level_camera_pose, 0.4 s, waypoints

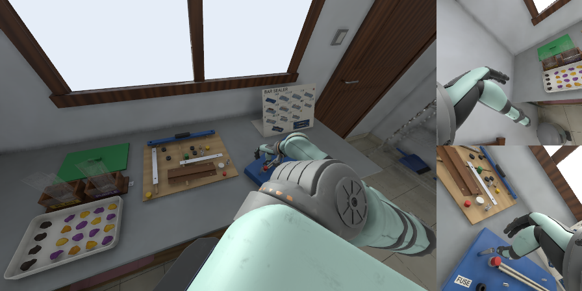R 219 517 416, 0 100 0, -53 0 85, 30, tips 12 18 104, 20 60 105, 5 60 106. L -492 105 -113, 0 100 0, 79 0 -62, 81, tips 13 10 103, 18 -89 104, 3 -90 105. Base. Head -52 44. Camera 1450, 3 72 70, 100 -4 0
R555629354500600500447500585030t500500500i500500500m500500500 L377526222500600500579500438081t500500500i500500500m500500500 B500500500 E500500

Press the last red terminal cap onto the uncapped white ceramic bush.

R517638354500600500418500557030t500499500
